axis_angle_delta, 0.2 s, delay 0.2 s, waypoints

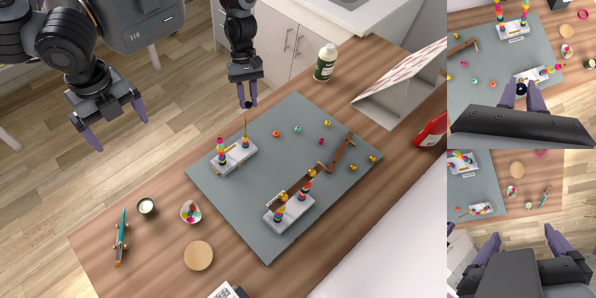R 530 -313 432, 0 0 -100, 0 -100 0, 94. L 523 43 231, 44 -25 -87, -49 -87 0, 24. Base. Camera 949 -357 894, -45 31 -84, 64 77 -6

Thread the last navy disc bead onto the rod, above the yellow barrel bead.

right position: 0.0 0.0 0.0
left position: -0.2 -1.4 -0.4; rotation: -0.32 -0.24 -0.92 0.2; gripper: 2.2
base: 0.0 0.1 0.0
